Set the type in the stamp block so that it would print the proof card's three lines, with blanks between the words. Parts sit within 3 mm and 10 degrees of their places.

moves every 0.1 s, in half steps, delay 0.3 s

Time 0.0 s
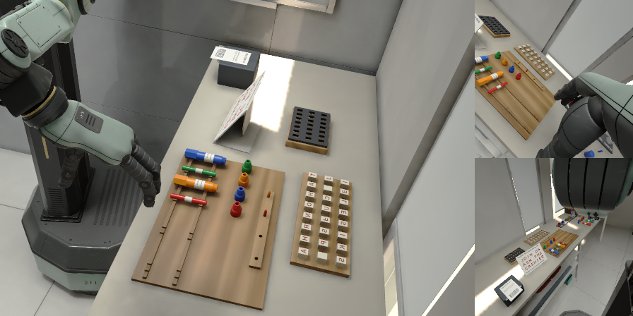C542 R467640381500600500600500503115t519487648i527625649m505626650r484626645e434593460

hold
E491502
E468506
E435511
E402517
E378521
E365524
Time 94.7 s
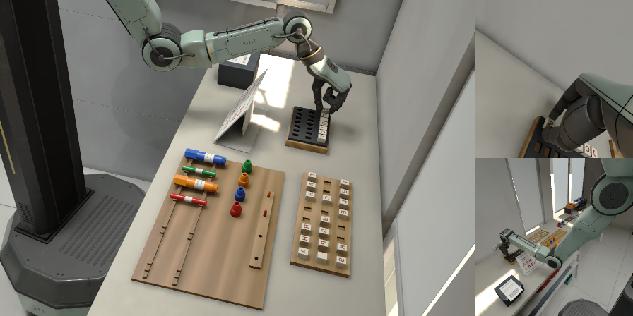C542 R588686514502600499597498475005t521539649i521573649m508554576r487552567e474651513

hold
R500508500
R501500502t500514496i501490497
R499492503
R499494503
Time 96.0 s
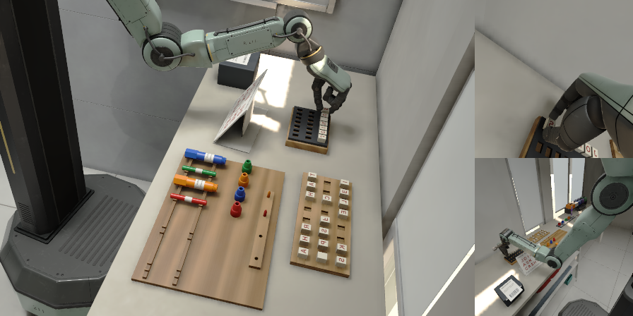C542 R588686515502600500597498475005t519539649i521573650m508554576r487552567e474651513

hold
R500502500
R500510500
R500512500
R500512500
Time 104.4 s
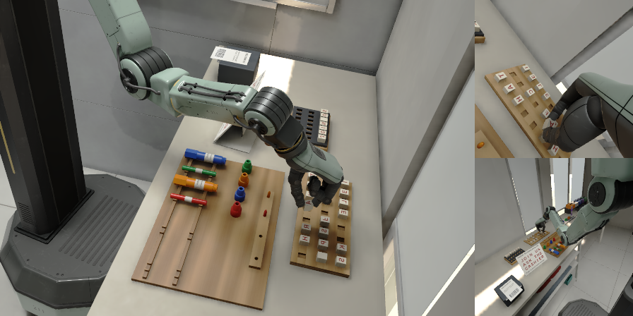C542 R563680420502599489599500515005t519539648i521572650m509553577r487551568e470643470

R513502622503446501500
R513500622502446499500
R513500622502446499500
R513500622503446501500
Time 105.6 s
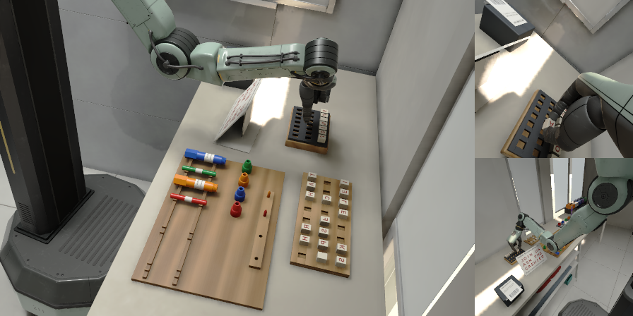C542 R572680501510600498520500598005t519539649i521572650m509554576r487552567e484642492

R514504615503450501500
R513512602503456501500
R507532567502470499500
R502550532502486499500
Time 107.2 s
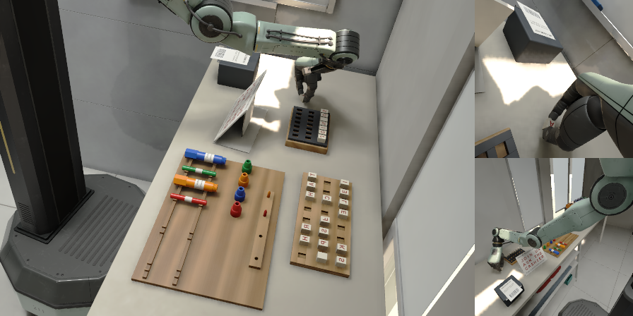C542 R577693540509599505461499592005t519539649i521573650m509554576r487552567e503626511

Ri500501500
Rt500499500i500501500
Rt500495500i499505500m500500501r500500501
Rt500494500i499506500m500500502r500498506
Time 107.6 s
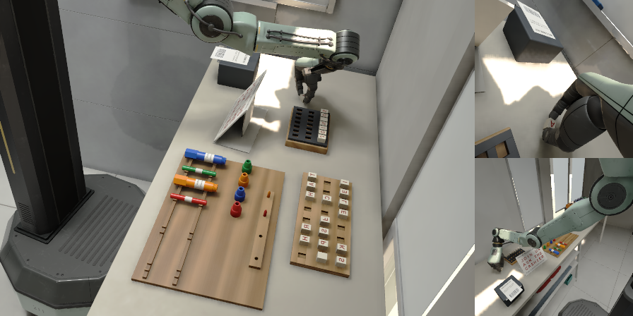C542 R577694540509599505461499592008t519537649i521574650m509554576r487552567e503626511

Rt500496500i499504500m500499508r500497508
Rm500499506r500497508
Rt500501500m500497506r500499506
Rm499498505r500500504
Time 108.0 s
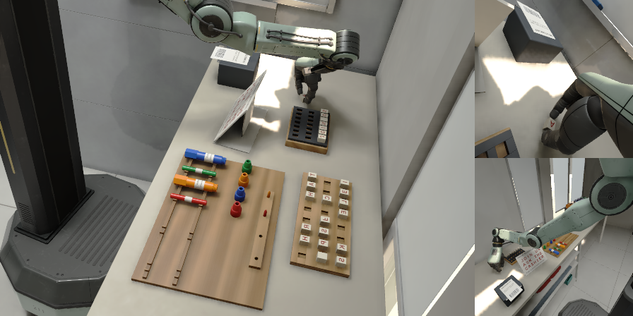C542 R577694540509599505461499592016t519532649i520580651m509553579r487549573e503626511

hold
hold
Rm500501502r500500501
R499498498
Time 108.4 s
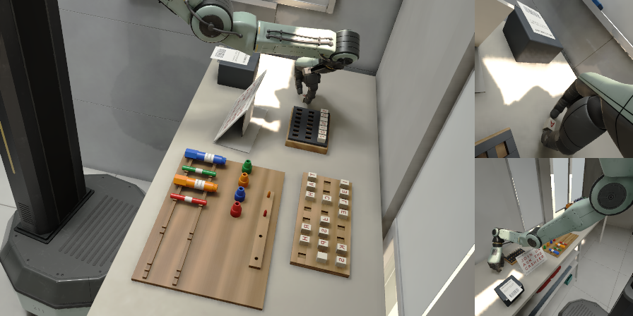C542 R577694540509599505462499592014t519533649i520580651m508550587r487548579e503626511

R499494498
R500486500m500501502
R500476500
R500470500m500501501
R500472500501506502500
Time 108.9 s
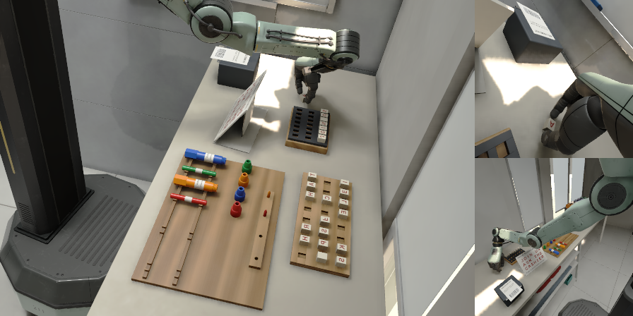C542 R577692540509599505462499592014t519533649i520580651m508551588r487548580e503626511

R501480502501518502500
R498490501501534502500
R498496501502552504500
R500498500503568505500
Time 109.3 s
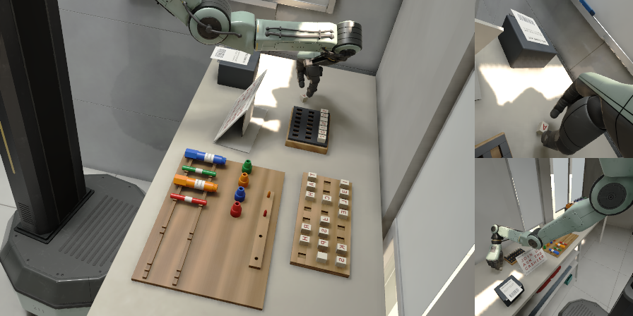C542 R577687540509599505465498594014t519533649i520580651m508552589r487548580e502627510

R500498500503574505500
R498500501500576504500
R499500503500576504500
R501500502502576504500t500502500i500498500
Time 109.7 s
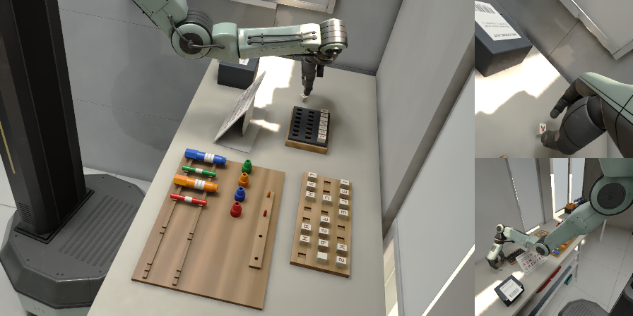C542 R577686540507600502508497600014t519533649i520580651m508552589r487548580e492637509

R501500502502574504500
R498502501502570504500
R500502500501570502500
R501500502501568502500
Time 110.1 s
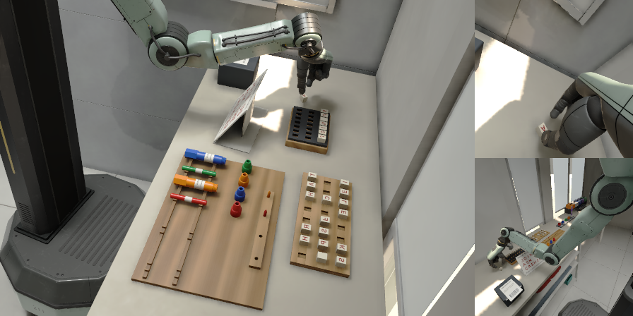C542 R577686540504600500561498579013t519533649i520579651m508552589r487548580e478648511

R501500502501566502500
R501502502499568503500
R500502500499568503500
R498500501498566501500
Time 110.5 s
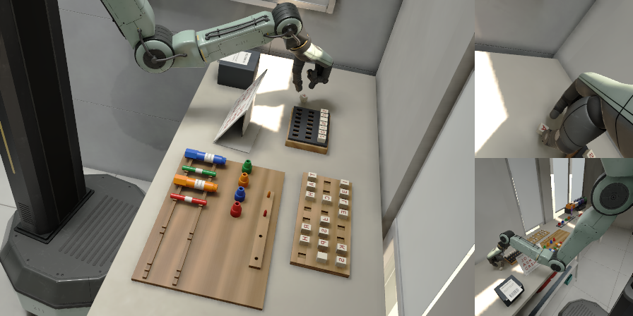C542 R576686540501600500593499537012t519534649i520579651m508552589r487548580e468654515

R498502501498568501500
R501502502498568501500
R501502502498570501500
R501502502498572501500
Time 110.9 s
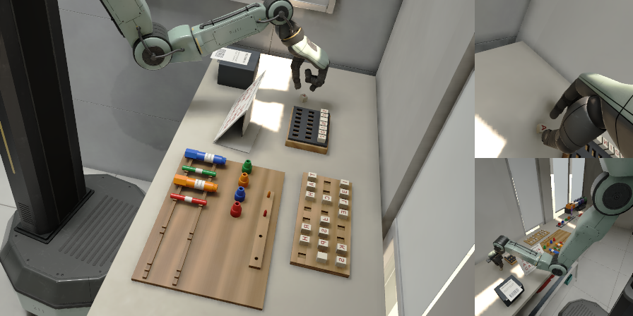C542 R576686540500600501599500487012t519534649i520579651m508552589r487548580e466655520

R501502502499574503500
R499502503499572503500
R498506501498568501500
R500514500498550501500
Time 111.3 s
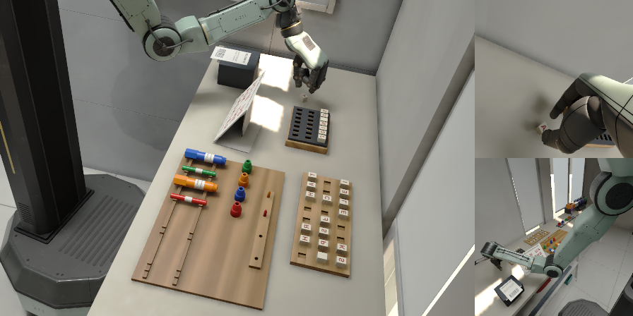C542 R576686541501600501578500437012t519534649i520579651m508552589r487548580e470651527

R501518502499530503500
R498514501499514503500
hold
R499502498
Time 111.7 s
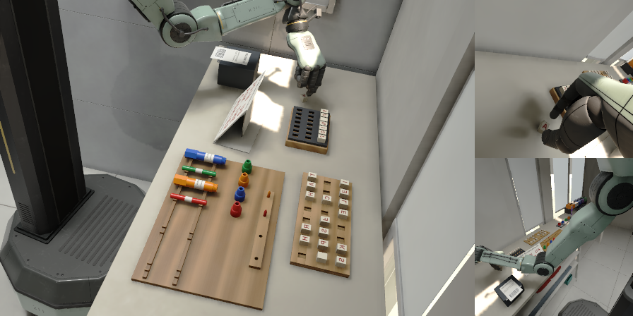C542 R576688541501600500544500410012t519535649i520578651m508552589r487548580e479644534

R499500498500500500500
R500500500
R502500499
R505502497
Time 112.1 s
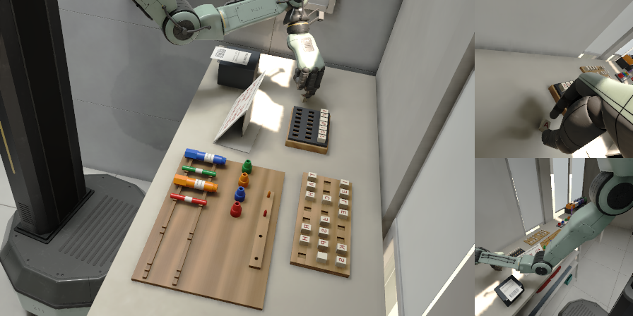C542 R576689541500600500540500408012t519535649i520578651m508552589r487548580e481643535

R503506496
R502512499
R500516500
R500516500t500501500i500497500
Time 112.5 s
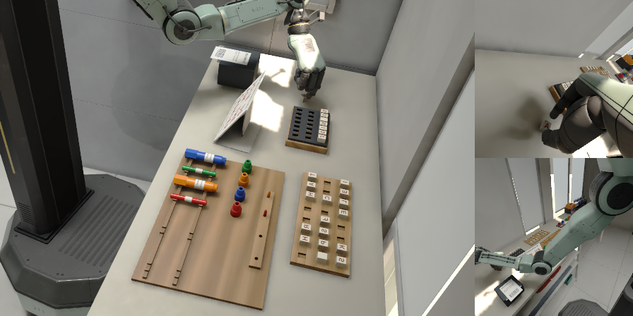C542 R577690540500600500540500408012t519535649i520578651m508552589r487548580e481643534

R500512500t500505500i501493500
Ri501493500
R500500500t500505500i501493500
Rt501503499i501495499
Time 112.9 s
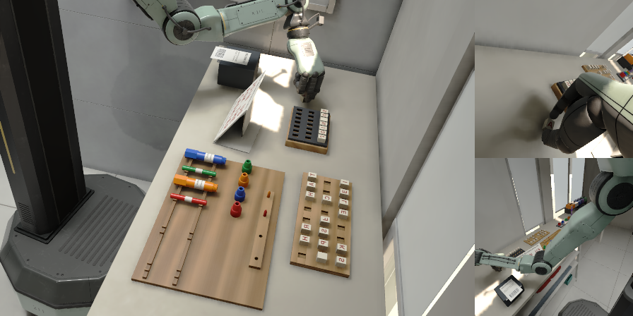C542 R577693540500600500540500408010t519535649i520577651m508552589r487548580e481643534

Rt501508498i501491497m500500498r500500498
Rt501513496i502487495m500500496r500500496
Rt501514495i502487495
Rt501515496i502486496m500500496r500500496
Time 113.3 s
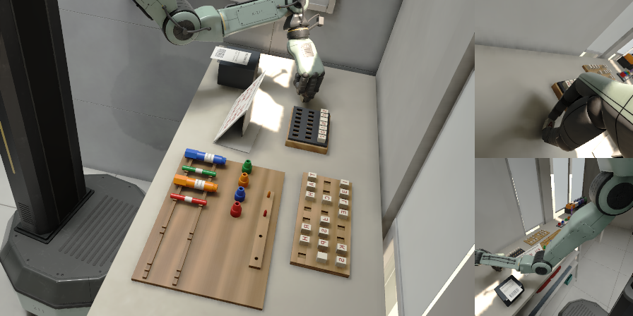C542 R577693540500600500540500408006t519537649i521572651m508552589r487548580e481643534

Rm500500496r500500497
Rm500500496r500500497
Rt502514496m500500496r500501497
R500498500
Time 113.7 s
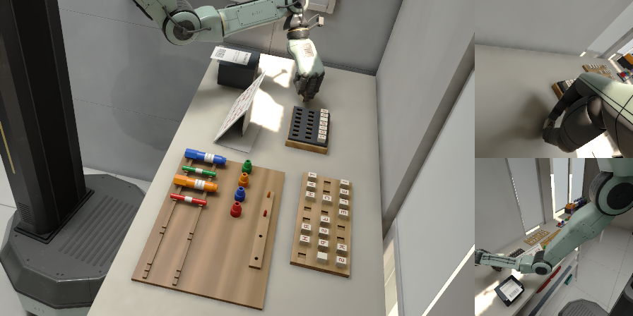C542 R577693540500600500540500408005t519538649i521572651m508552584r487548575e481643534

R500486500m500500496r500501497
R500470500
R499458498m500501497r500501497
R500454496500498500500
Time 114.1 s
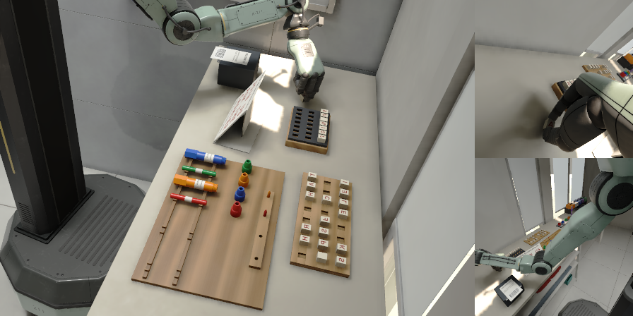C542 R577692540500600500540500408005t519538649i521572651m508553579r487550571e481643534

R498456472500486500500
R496462440500472500500m500501499r500501499
R493478410499458498500
R493492391498448496500
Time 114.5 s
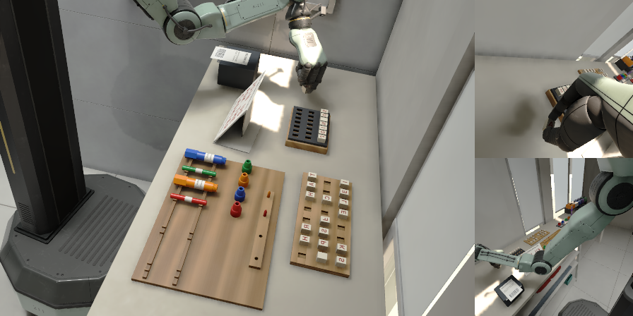C542 R577683538501600500544500410005t519538649i521572651m508554577r487550568e481643533

R489500383498444496500
R490500385498444496500
R492502389496446497500
R492502393496448497500
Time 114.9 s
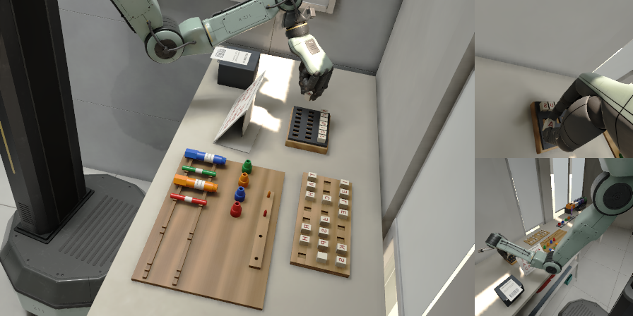C542 R575680516502600500574498432006t519538649i521572651m508554576r487551567e469653519

R493504406498454496500
R494510432498466496500
R496512460499480498500
R499508483499492498500
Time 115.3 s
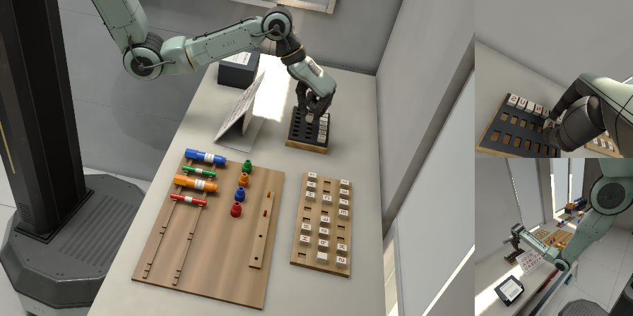C542 R574680493504600499594496466006t519538649i521572651m508554576r487551567e462656507

hold
hold
R500512500
R502522499498500501500
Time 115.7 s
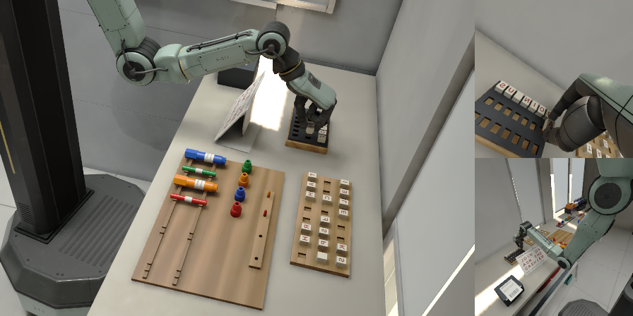C542 R573682487505600500597495475006t519538649i521572651m508554576r487551567e461657504

R500524500
R500518500
R500514500
R500512500
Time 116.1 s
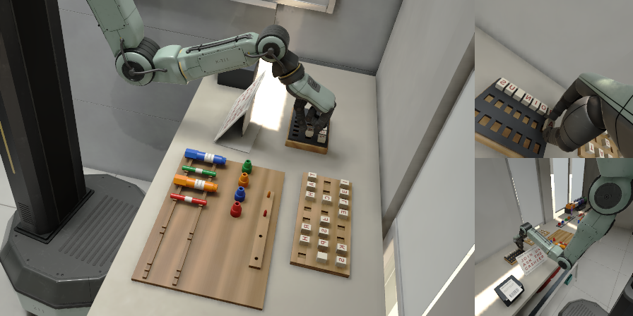C542 R574685487505600499597495475006t519538649i521572651m508554576r487551567e460657504

hold
hold
hold
R500508500
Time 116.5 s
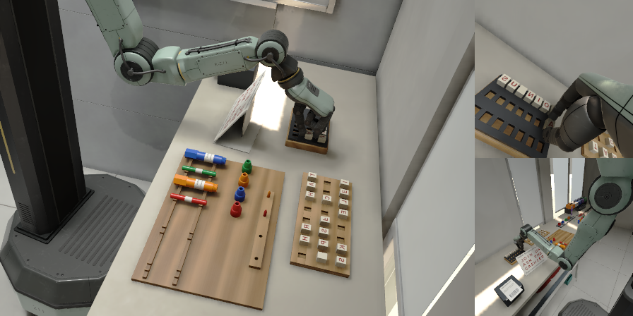C542 R574687487505600499597494475006t519539649i521572651m508554576r487551567e459657504

R500512500
Rt503514496
R500510500501500502500t503510498i502489497
R498508501t501503499i501496499
